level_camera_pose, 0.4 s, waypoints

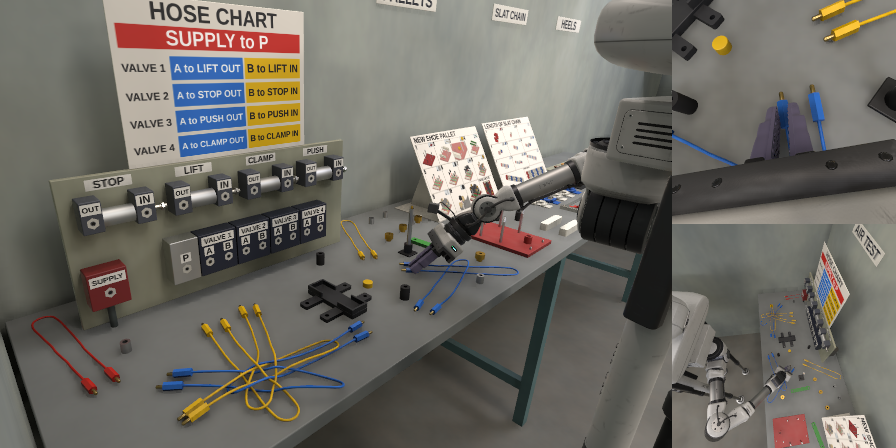R 211 486 963, -70 71 -1, -1 0 100, 11. Base. Camera 504, 1 36 93, 100 -2 0
R553621491430571499499500600011 B500500500

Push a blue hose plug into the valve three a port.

R550612491430571503505500600000
